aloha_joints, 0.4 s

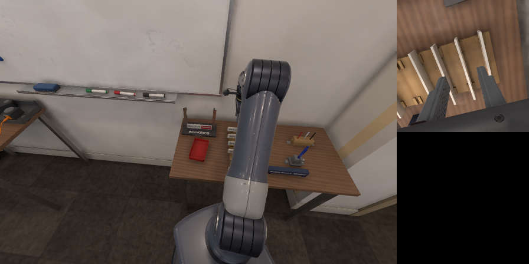R joints 31 49 65 0 66 -96, 533 -280 178, 1 0 -100, 90 -43 1, 40. Torso joints 489. Base. Camera 15 127 772, 62 -22 -75, -33 -94 0
[0.536, 0.850, 1.142, 0.004, 1.144, -1.667, 0.36, 0.489, 0.000, 0.000, 0.000]

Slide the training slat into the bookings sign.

[0.589, 0.984, 1.193, 0.000, 0.959, -1.720, 0.36, 0.489, 0.000, 0.000, 0.000]
